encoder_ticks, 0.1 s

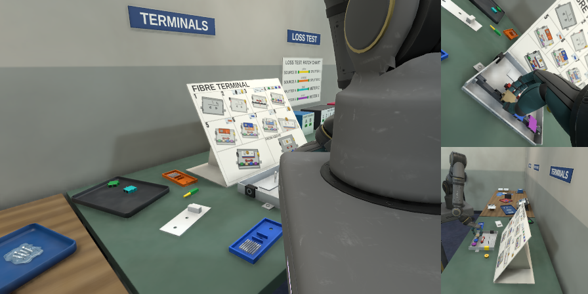R joints 76 38 -22 138 -67 -46 19, 110 -300 40, 1 1 -100, 77 -64 0, 21, tips 13 23 104, 20 56 105, 5 57 105. Torso joints 578. Base. Camera 195 273 292, 18 -95 -27, -98 -17 -5
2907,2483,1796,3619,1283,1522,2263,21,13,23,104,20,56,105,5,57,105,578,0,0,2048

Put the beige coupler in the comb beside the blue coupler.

2908,2492,1799,3619,1297,1519,2254,6,14,38,100,19,47,103,5,50,103,578,0,0,2048
